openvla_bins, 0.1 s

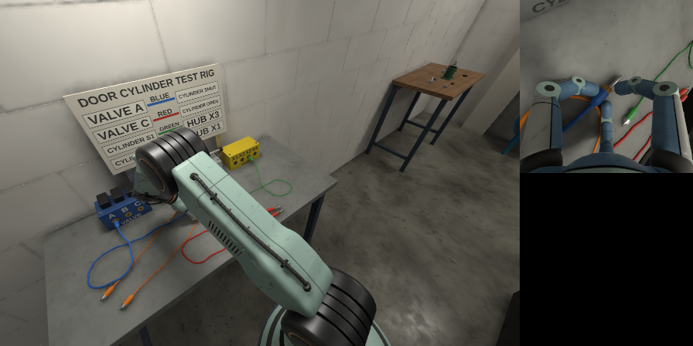R -245 137 876, 44 35 82, 87 5 -49, 26, tips 0 -20 132, 19 11 133, -19 11 133. Base. Camera 704, 0 -73 -68

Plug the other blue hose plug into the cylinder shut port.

128 128 128 128 128 128 50 128 127 129 128 128 128 128 128 128 128 128 128
